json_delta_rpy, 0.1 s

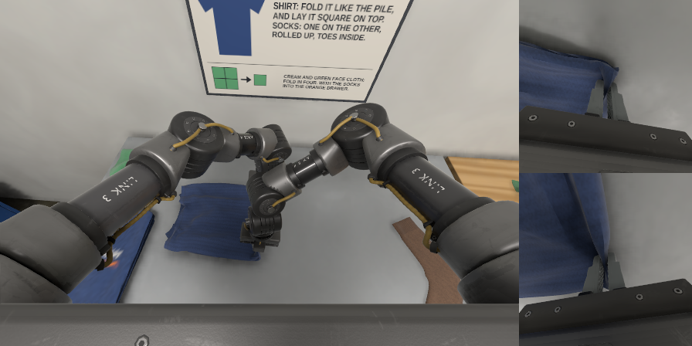R 345 6 841, 1 9 -100, -9 -99 -9, 9. L 532 -9 839, 1 9 -100, -5 -99 -9, 8. Base. Head 0 54. Camera 121 -1 1552, 58 0 -81, 0 -100 0

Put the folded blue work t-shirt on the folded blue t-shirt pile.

{"right": {"position": {"x": -0.4, "y": 0.6, "z": 0.6}, "grip": 0.04}}
